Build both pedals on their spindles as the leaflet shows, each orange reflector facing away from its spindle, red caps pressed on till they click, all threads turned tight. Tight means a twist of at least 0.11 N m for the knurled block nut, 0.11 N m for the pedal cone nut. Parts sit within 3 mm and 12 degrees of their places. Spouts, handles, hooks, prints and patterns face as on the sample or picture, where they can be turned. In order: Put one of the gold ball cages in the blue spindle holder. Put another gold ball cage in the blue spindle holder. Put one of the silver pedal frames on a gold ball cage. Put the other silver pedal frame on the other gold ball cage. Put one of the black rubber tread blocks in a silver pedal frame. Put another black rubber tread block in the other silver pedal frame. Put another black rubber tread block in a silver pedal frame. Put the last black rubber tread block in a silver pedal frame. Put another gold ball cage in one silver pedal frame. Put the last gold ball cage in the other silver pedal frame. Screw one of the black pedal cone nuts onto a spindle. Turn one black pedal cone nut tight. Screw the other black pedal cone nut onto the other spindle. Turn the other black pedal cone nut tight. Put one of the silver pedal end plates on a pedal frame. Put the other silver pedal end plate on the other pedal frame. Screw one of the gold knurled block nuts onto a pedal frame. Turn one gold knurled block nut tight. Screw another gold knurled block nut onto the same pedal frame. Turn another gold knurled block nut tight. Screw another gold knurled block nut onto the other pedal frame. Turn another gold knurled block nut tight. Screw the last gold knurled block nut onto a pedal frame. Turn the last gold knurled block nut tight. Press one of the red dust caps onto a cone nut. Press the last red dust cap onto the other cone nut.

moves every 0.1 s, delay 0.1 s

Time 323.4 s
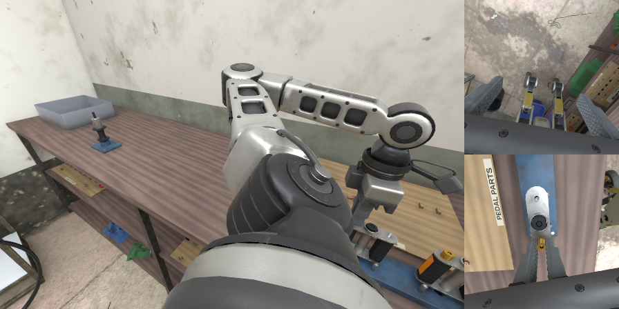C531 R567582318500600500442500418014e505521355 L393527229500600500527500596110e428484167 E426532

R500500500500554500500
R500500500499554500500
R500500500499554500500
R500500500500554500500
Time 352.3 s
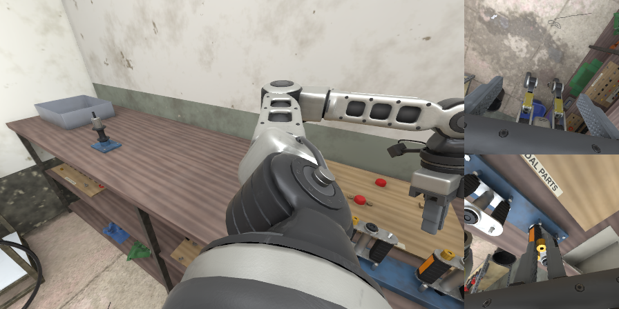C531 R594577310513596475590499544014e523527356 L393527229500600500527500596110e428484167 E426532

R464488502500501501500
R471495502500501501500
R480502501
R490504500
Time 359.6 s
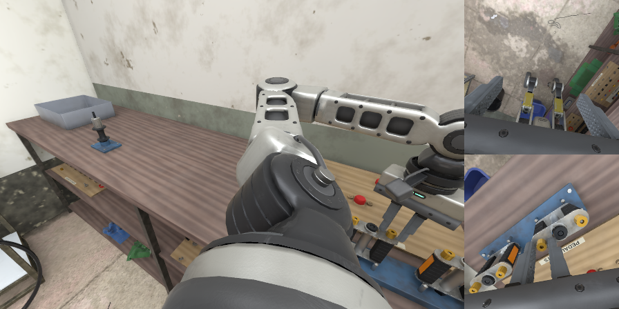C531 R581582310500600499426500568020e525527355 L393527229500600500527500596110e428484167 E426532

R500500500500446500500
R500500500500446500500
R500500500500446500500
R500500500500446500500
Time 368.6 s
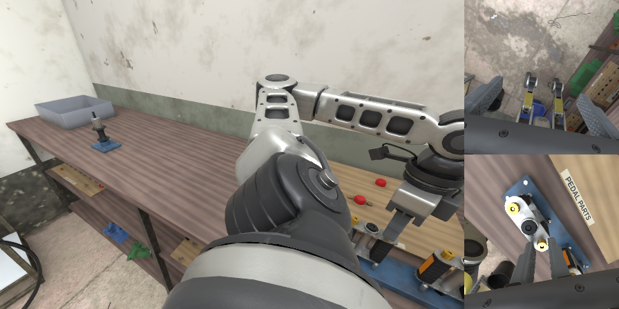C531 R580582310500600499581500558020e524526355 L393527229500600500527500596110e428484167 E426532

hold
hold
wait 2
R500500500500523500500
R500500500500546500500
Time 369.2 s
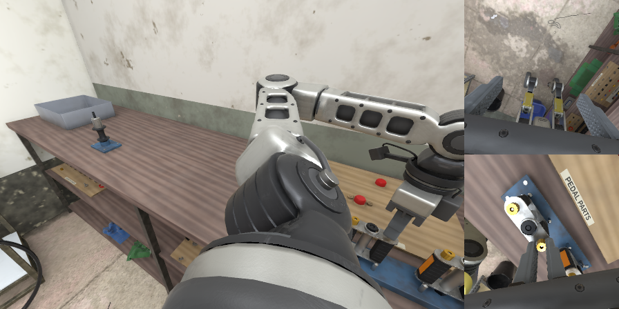C531 R580582310500600500581500558014e524526355 L393527229500600500527500596110e428484167 E426532

R500500500500553500500
R500500500500554500500
R500500500500554500500
R500500500500554500500
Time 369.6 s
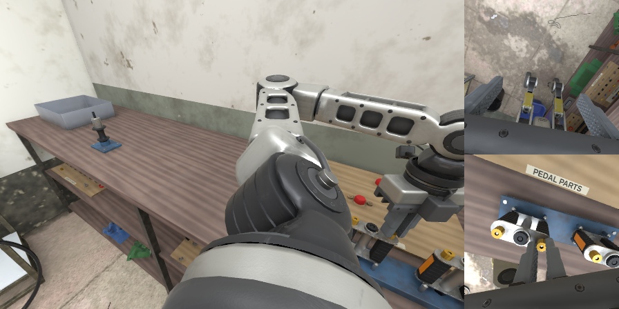C531 R580582310500600500597500476014e524526355 L393527229500600500527500596110e428484167 E426532

R500500500500554500500
R500500500500554499500
R500500500499554499500
R500500500499554500500
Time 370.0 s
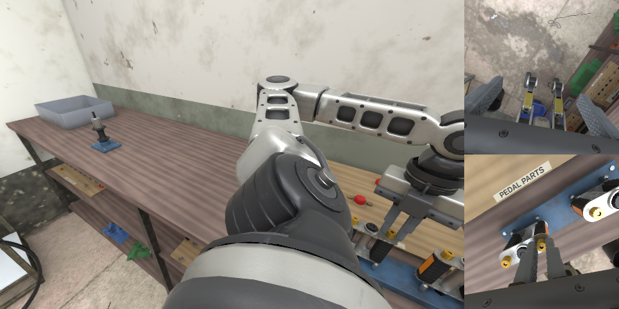C531 R580582310500600500557500418014e524526355 L393527229500600500527500596110e428484167 E426532

R500500499500554500500
R500500499500554500500
R500500499500554500500
R500500500499554500500
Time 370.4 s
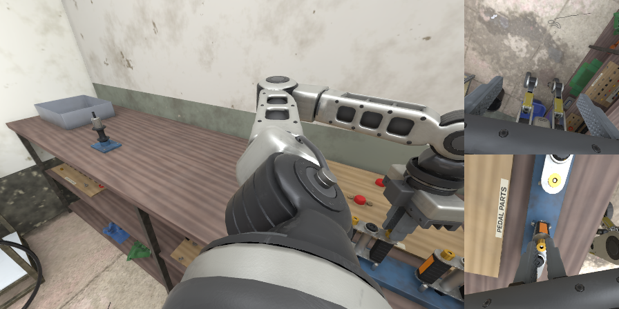C531 R580582310500600500469500405014e525527355 L393527229500600500527500596110e428484167 E426532

R500500500499554500500
R500500500499554500500
R500500499500554500500
R500500499500554500500
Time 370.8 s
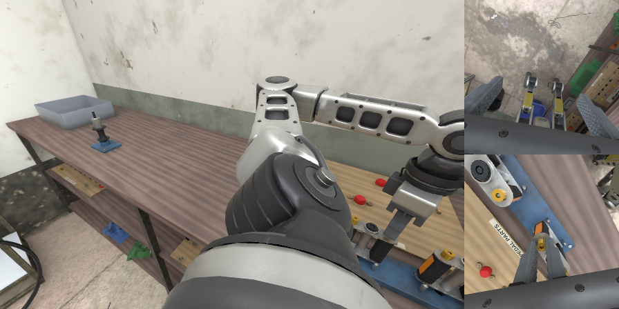C531 R581582310500600500414500449014e524527355 L393527229500600500527500596110e428484167 E426532

R500500500500554500500
R500500500500554500500
R500500500500554500500
R500500500500554500500
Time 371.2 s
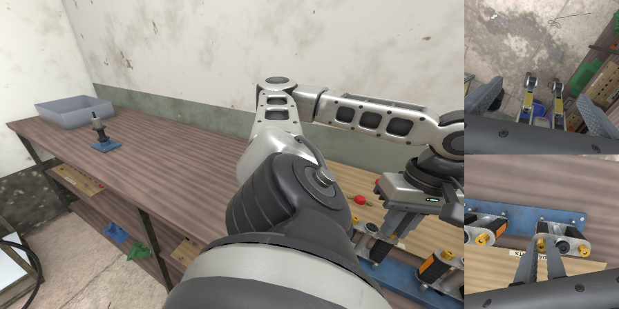C531 R581582310500600500408500538014e524527355 L393527229500600500527500596110e428484167 E426532

R500500500500554500500
R500500500500554500500
R500500500500554500500
R500499500500551500510
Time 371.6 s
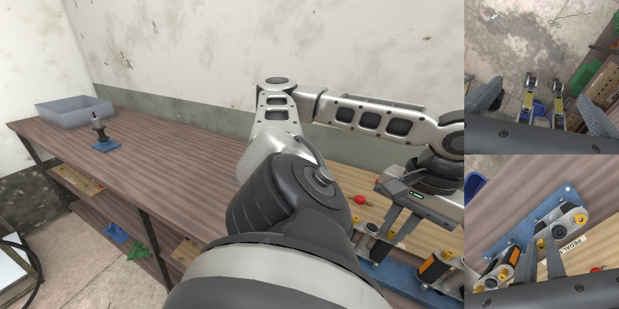C531 R581582310500600500456500590014e524527355 L393527229500600500527500596110e428484167 E426532

R500499500500532500506
hold
hold
R500500500500496500500
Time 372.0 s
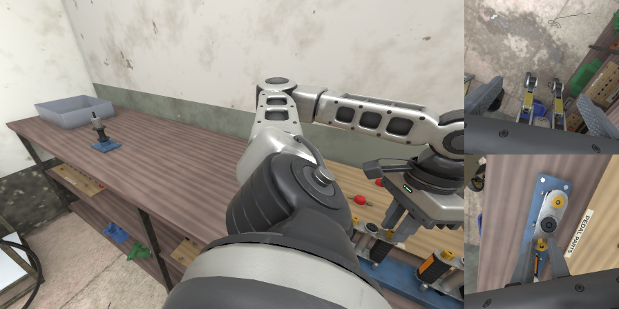C531 R581582310500600499503501600020e524527355 L393527229500600500527500596110e428484167 E426532

R500500500500477500500
R500500500500457500500
R500500500500448500500
R500500500500446501500
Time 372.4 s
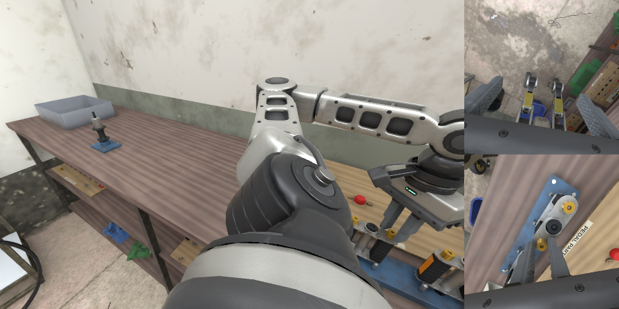C531 R581582310500600499469501595020e524527355 L393527229500600500527500596110e428484167 E426532

R500500500500446501500
R500500500500446500500
R500500500500446500500
R500500500500446500500
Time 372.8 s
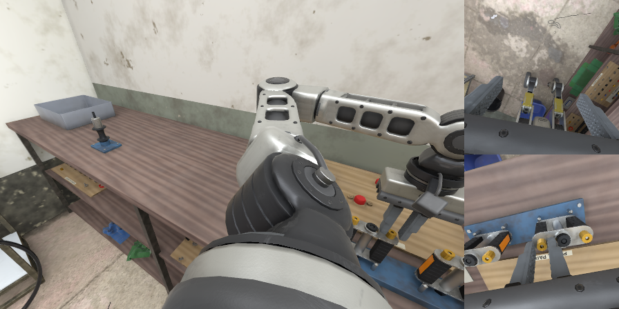C531 R581582310500600500406500533020e524527355 L393527229500600500527500596110e428484167 E426532

R500500500500446500500
R500500500500446500500
R500500500500446500500
R500500500500446500500
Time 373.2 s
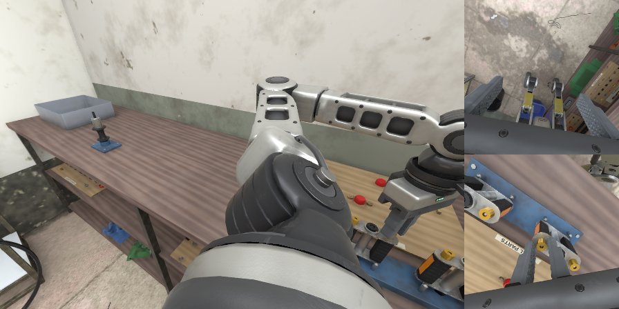C531 R581582310500600500412500453020e524527355 L393527229500600500527500596110e428484167 E426532

R500500500500446500500
R500500500500446500500
R500500500500446500500
R500500500500446500500
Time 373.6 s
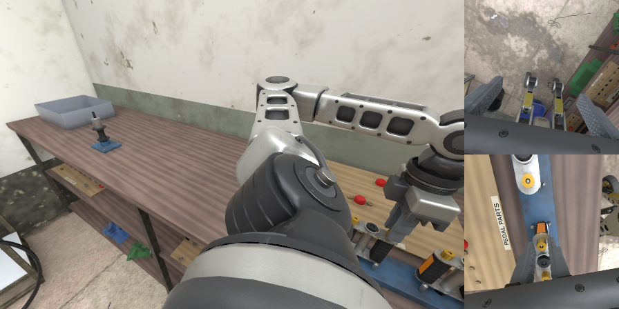C531 R581582310500600500465500406020e524527355 L393527229500600500527500596110e428484167 E426532

R500500500500446500500
R500500500500446500500
R500500500500446500500
R500500500500446500500
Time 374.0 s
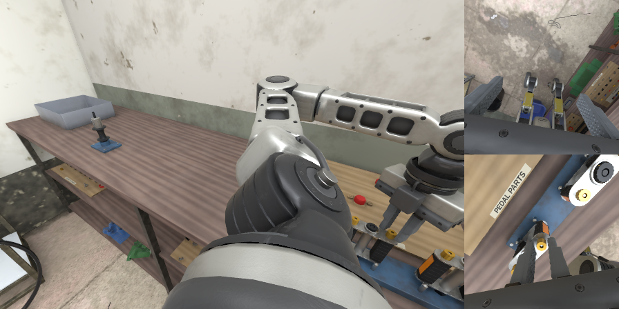C531 R581582310500600500545500411020e524526355 L393527229500600500527500596110e428484167 E426532

R500500500500446500500
R500500500500446500500
R500500500500446500500
R500500500500446500500
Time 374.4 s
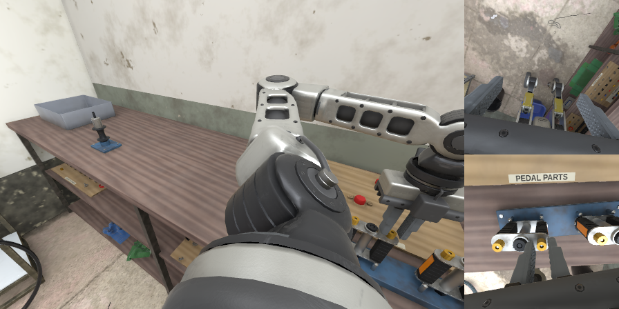C531 R581582310500600500598500482020e524526355 L393527229500600500527500596110e428484167 E426532

R500500500500446500500
R500500500500450500500
R500500500500469500500
R500500500500489500500
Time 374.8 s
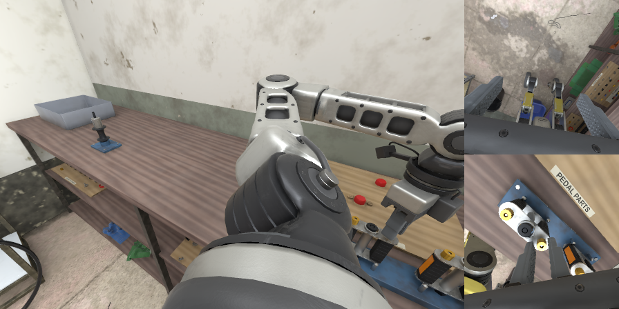C531 R581582310500600500584500554020e524526355 L393527229500600500527500596110e428484167 E426532

hold
R500500500500500500488
hold
hold
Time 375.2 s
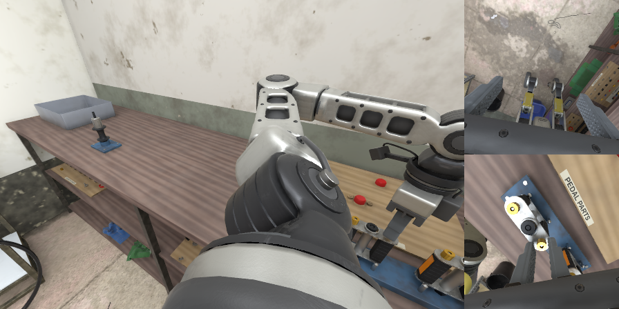C531 R581582310500600500581500558017e524526355 L393527229500600500527500596110e428484167 E426532

hold
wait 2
R500500500500523500500
R500500500500546500500
R500500500500554500500
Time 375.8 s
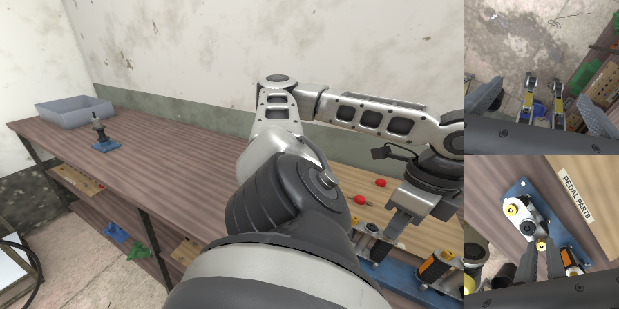C531 R581582310500600500589500546014e524526355 L393527229500600500527500596110e428484167 E426532

R500500500500554500500
R500500500500554500500
R500500500500554500500
R500500500500554500500
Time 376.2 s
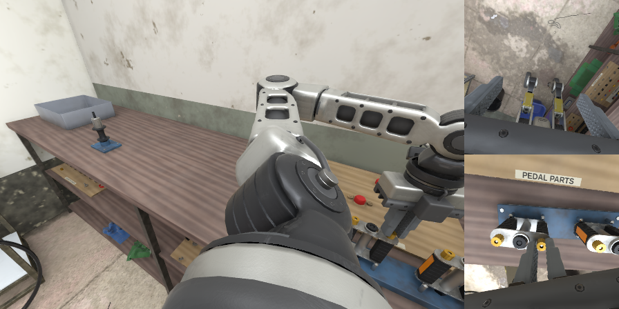C531 R581582310500600500594500466014e524526355 L393527229500600500527500596110e428484167 E426532

R500500500500554500500
R500500500500554500500
R500500500500554500500
R500500500500554500500
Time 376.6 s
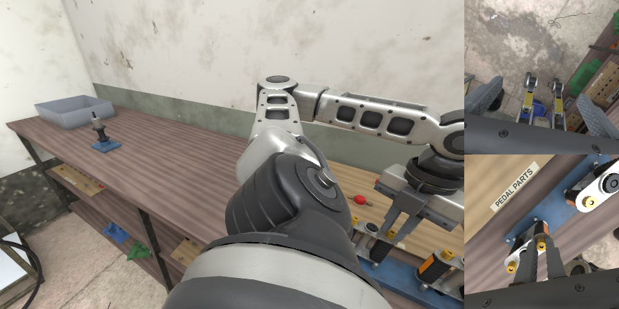C531 R581582310500600500539500408014e524527355 L393527229500600500527500596110e428484167 E426532

R500500500500554500500
R500500500500554500500
R500500500500554500500
R500500500500554500500
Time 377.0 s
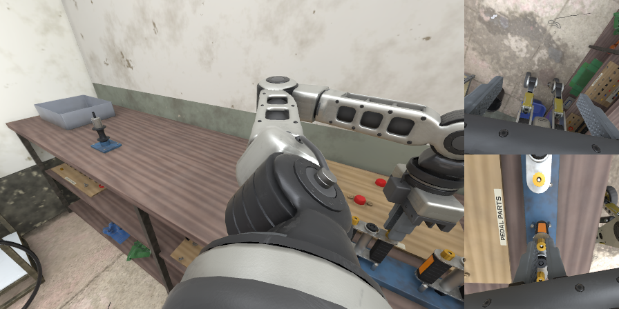C531 R581582310500600500459500409014e525527355 L393527229500600500527500596110e428484167 E426532

R500500500500554500500
R500500500500554500500
R500500500500554500500
R500500500499554500500
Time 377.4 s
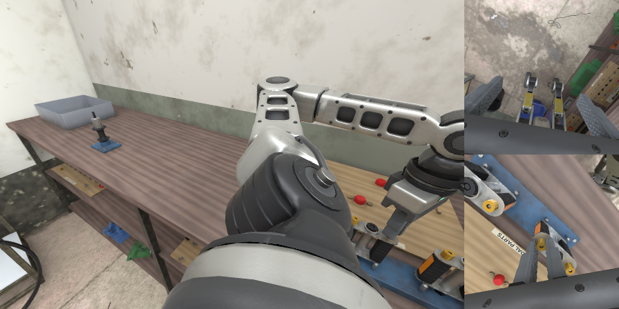C531 R581582310500600500405500468014e525527355 L393527229500600500527500596110e428484167 E426532

R500500500499554500500
R500500500500554500500
R500500500500554500500
R500500500500554500500
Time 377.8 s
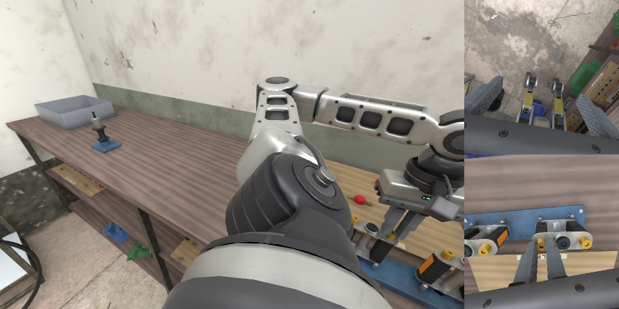C531 R581582310500600500412500548014e525527355 L393527229500600500527500596110e428484167 E426532

R500500500500554500500
R500500500500554499500
R500500500500550500510
R500500500500531500506
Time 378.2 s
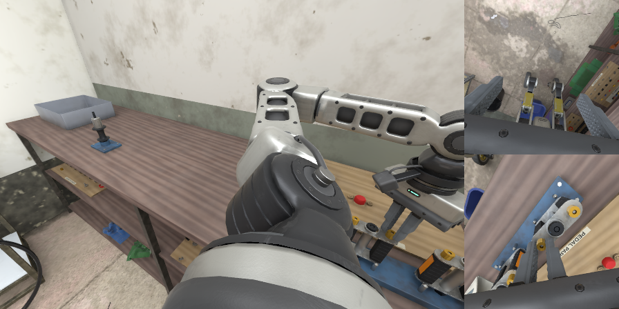C531 R581582310500600500475500597014e524527355 L393527229500600500527500596110e428484167 E426532

R500500500500511500500
hold
R500499500500496500500
R500500500500477500500
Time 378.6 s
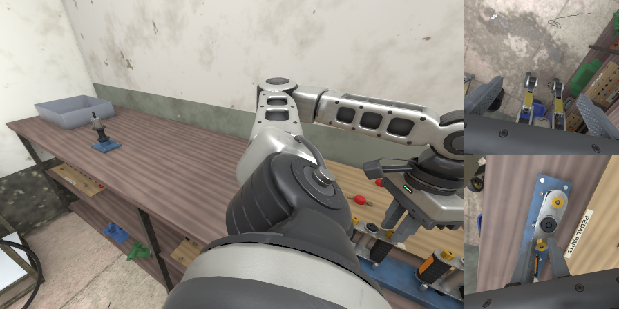C531 R580582310500600500503500600020e525527355 L393527229500600500527500596110e428484167 E426532

R500500500500457500500
R500500500500448500500
R500500500500446500500
R500500500500446500500
